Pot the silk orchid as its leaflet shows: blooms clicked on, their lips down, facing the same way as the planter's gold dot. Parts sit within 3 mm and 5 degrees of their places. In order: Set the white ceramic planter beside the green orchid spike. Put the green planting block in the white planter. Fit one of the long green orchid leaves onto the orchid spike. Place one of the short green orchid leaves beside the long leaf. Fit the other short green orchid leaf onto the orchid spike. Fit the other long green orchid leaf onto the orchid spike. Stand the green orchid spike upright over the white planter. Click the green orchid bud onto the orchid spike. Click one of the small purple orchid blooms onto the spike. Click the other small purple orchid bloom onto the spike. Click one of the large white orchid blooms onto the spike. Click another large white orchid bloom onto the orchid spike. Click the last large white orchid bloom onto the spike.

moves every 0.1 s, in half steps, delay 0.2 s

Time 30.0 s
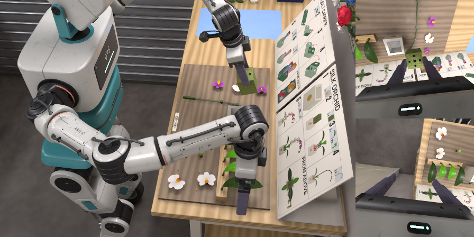C548 R528736392500600500517500599128e454680379 L541738499524597510508488599056e489664558

L490540469493504514500
L498536489497502505500
L501520498
hold
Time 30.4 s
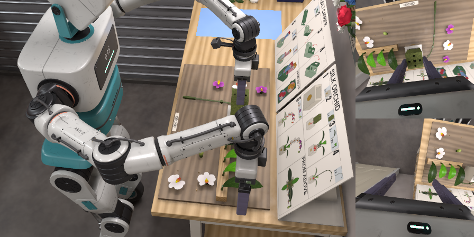C548 R528736392500600500517500599128e454680379 L536745484500600500516500599056e494674546

hold
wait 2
L501502503
L501504503501498498500
L502506501
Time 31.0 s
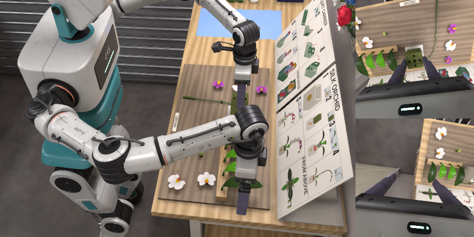C548 R528736392500600500517500599128e454680379 L536748484500600500516500599056e494676546

L503506499
L502508501
L502508501
L500510500
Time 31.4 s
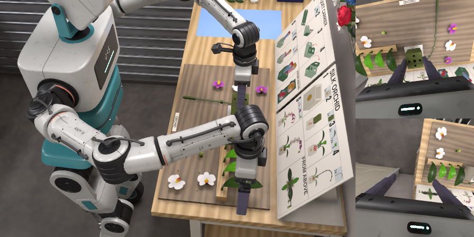C548 R528736392500600500517500599128e454680379 L537749484501600500515499599056e495677546

L500510500
L500510500
L500510500
L498510499e498498499
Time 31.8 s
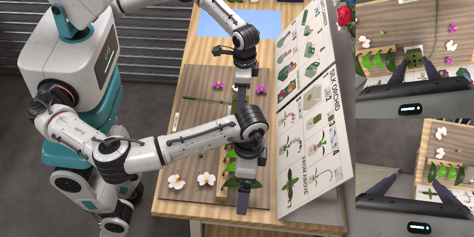C548 R528736392500600500517500599128e454680379 L537751484501600500515499599056e495678546

L498510499
R500500500 L500508500
L501510503
L499510502
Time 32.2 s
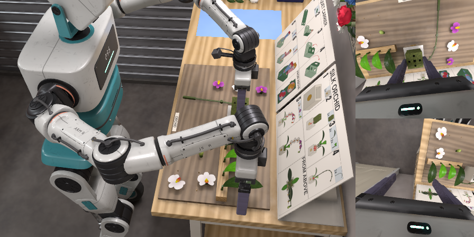C548 R528736392500600500517500599128e454680379 L537754484501600500515500599056e495678546

L500510500
L500510500
L500510500
L500510500
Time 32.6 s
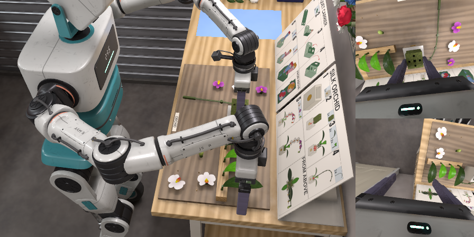C548 R528736392500600500517500599128e454680379 L537756484501600500515500599056e495679546

L500510500
L500510500
L500510500
L500510500
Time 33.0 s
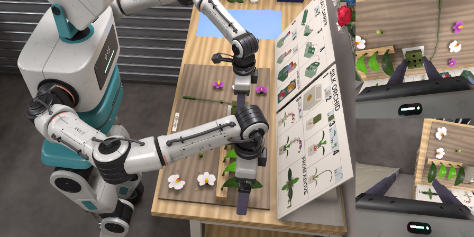C548 R528736392500600500516500599128e454680379 L537759484501600500515500599056e496681546

L500510500
L500510500
L500510500
L500510500
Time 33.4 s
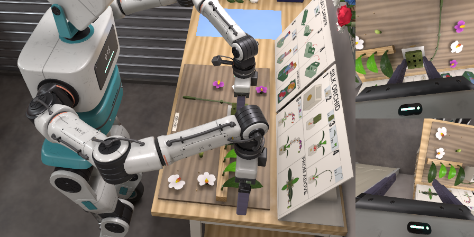C548 R528736392500600500516500599128e454680379 L537761484501600500515500599056e496682546

L500510500
L500510500
L500510500
L500508500
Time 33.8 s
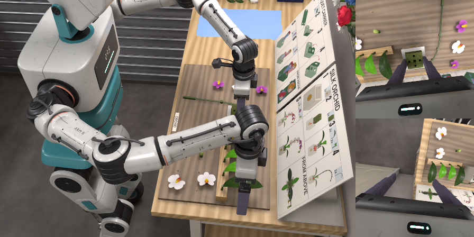C548 R528736392500600500517500599128e454680379 L537764484501600500515500599056e496683546

hold
hold
L500500500500500500510
hold
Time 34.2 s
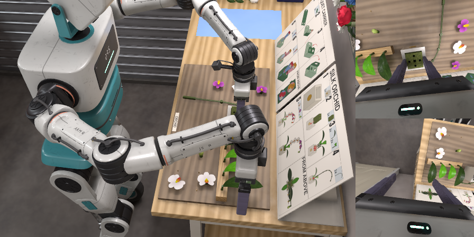C548 R528736392500600500517500599128e454680379 L537765484501600501515499599056e496684546

hold
hold
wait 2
L499496502499500497500
L499476502498500496500
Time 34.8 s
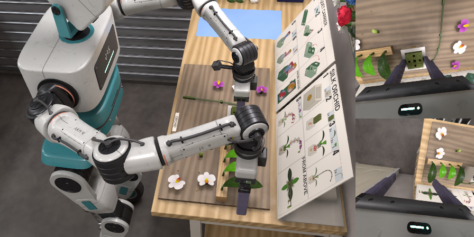C548 R528736392500600500517500599128e454680379 L537765484501600501515499599066e496684546

L498454503497502491462e491462523
L485446512490504479500e485442558
L471454521485506468500
L462478535483508464500
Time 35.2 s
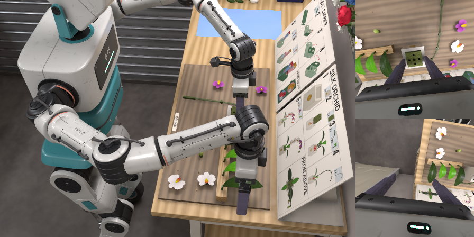C548 R528736392500600500517500599128e454680379 L537760485505600499516500599066e496680549

L457500538483510462500
L451514539483510464500
L446534555493508486500
L445558577508506513500e484516555
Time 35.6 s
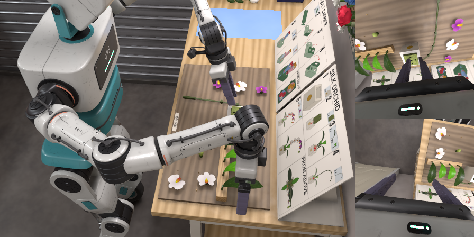C548 R528736392500600500516500599128e454680379 L530755491531594486522507597028e490670570

L458576590521500541500e498524528
L468576590528496555500e511532505
L472556573522496549500e512528496
L473532554515498532500e506520502
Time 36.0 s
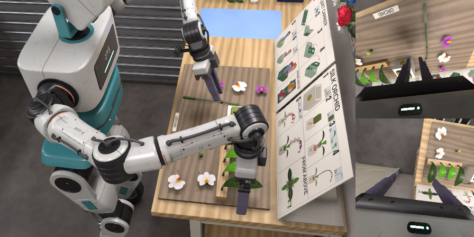C548 R528735392500600500516500599128e454680379 L519766507526596488525506597028e486672583

L483514529507500514500
L493504510
L499500502502500501500
hold
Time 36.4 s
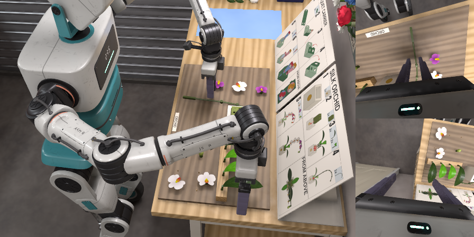C548 R528735392500600500517500599128e454680379 L514774519501600499523501597028e488677583

L501500498
hold
hold
hold
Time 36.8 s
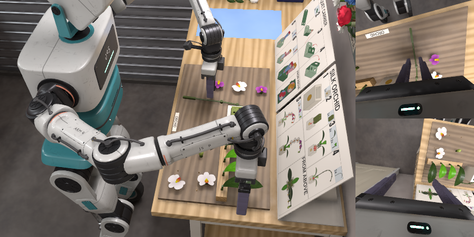C548 R528736392500600500517500599128e454680379 L514774519500600500523500597028e488677583

L502518501
L502534501
L502538501
L500534500500498500500
L500528500
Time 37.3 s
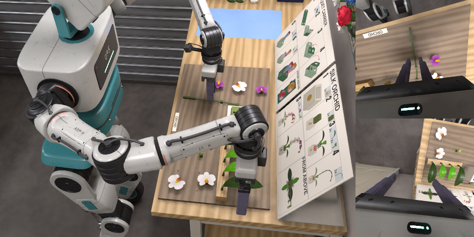C548 R528736392500600500517500599128e454680379 L514778519500600500523500597028e489679582

L500520500
L500510500
hold
hold
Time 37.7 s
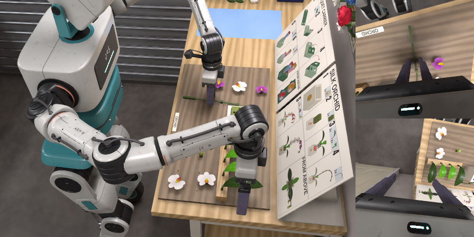C548 R528736392500600500517500599128e454680379 L514784519500600500522500598028e490683581

L500500500500500500472
hold
hold
hold
hold
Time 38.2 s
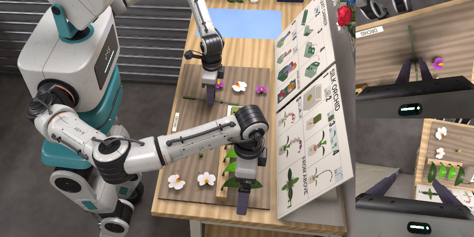C548 R528736392500600500517500599128e454680379 L514784519500600500522500598028e490683581

hold
L500498500
L500488500
L500478500e496482499
L500470500
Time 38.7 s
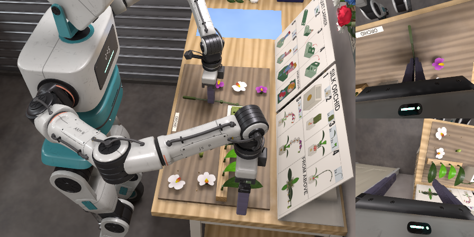C548 R528736392500600500517500599128e454680379 L514784519500600500522500598004e490683581

L500468500
L500468500
L500470500
L500482500
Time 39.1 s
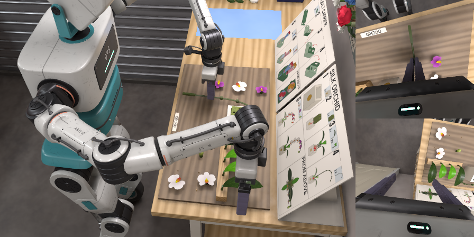C548 R528736392500600500517500599128e454680379 L514779519500600500522500598004e489679582

hold
hold
R499510526501500496500
R498520552504500491460 L500500500
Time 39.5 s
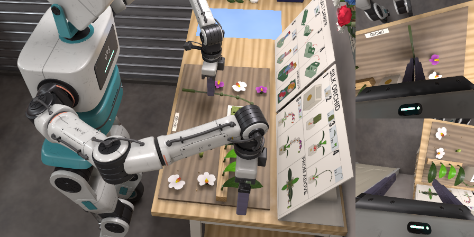C548 R528736392500600500517500599128e454680379 L514774519500600500522500598004e488678583

R499526579507500483460
R500526599510500475460
R498522613513498470460e474510475
R496522616514498469460e481506482
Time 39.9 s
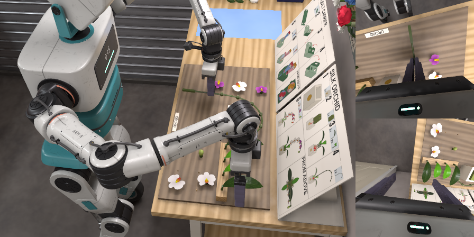C548 R528739402507600502516497599124e452682377 L514774519500600500522500598004e488678583

R492526615510498478460
R488538610505498496460
R483552602498498518476
R480564593490498532500
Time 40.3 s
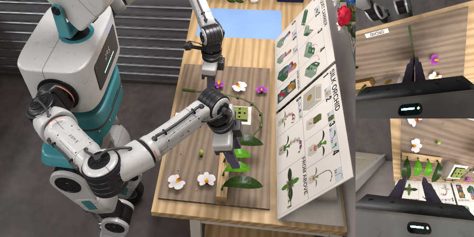C548 R527745427528596510514486598045e449683374 L514774519500600500522500598004e488678583

R477568584489500538500
R478566575489500534500e566518598
R484552559493500524500
R489534541495498514500
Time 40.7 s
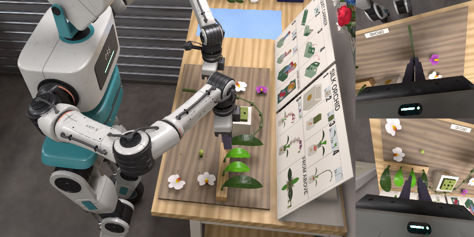C548 R523758448508600505515494599021e465687391 L514774519500600500522500598004e488678583

R494518520498498506500
R498506506
hold
hold
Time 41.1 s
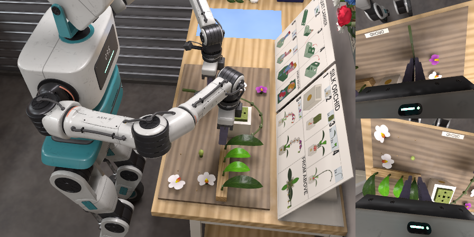C548 R520766457495600501515500599021e472690403 L514774519500600500522500598004e488678583

hold
R502520501
R503540502
R502542501
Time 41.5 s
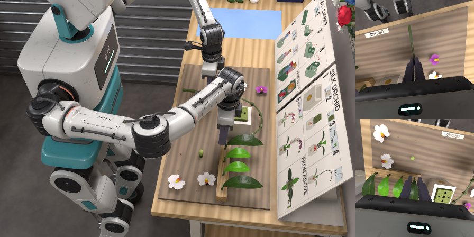C548 R520766457495600501514500599021e472690403 L514774519500600500522500598004e488678583

R500528500
R500514500
R500504500500502500500
hold
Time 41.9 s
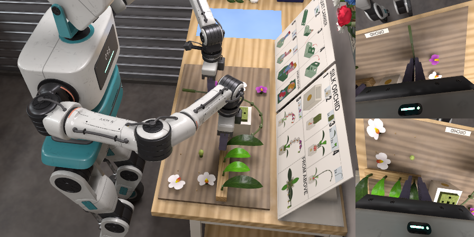C548 R520774458495600501514500599021e473694403 L514774519500600500522500598004e488678583

R499500502500500500480
hold
hold
hold
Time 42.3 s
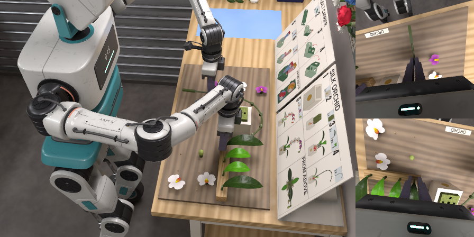C548 R520774458495600501515500599021e473694403 L514774519500600500522500598004e488678583

hold
hold
R501498498
R501490498
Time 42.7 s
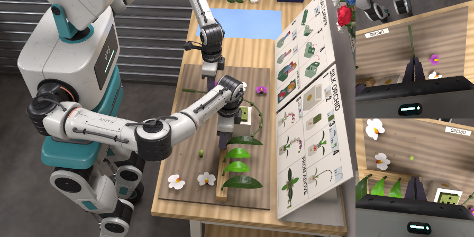C548 R520774458495600501515500599004e473694403 L514774519500600500522500598004e488678583

R501480498
R502474501
R502472501
R500470500
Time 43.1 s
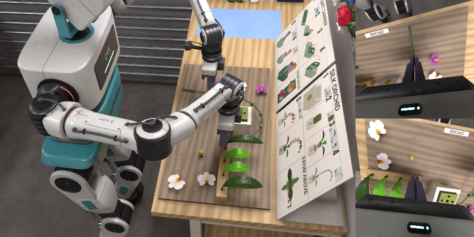C548 R520771458495600501515500599003e473694403 L514774519500600500522500598004e488678583

R501468498e497476501
R501468498
R500472500
R500484500
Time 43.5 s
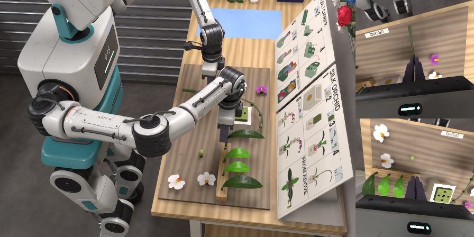C548 R521765458495600501515500599003e472690403 L514775519500600500522500598004e488678583

R500494500
hold
hold
hold
R493492522500488500500 L520486506498500492500
